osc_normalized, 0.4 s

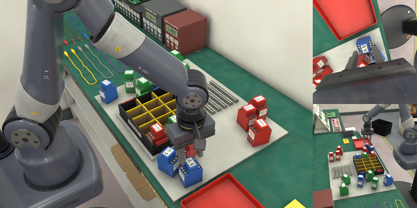R 382 -193 120, 0 0 -100, -100 9 0, 43. Base. Camera 81 -622 756, 34 68 -65, 86 -50 -7

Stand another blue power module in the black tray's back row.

[-0.002, 0.000, -0.130, 0.000, 0.001, -0.014, 0.21, 0.000, 0.000, 0.000]
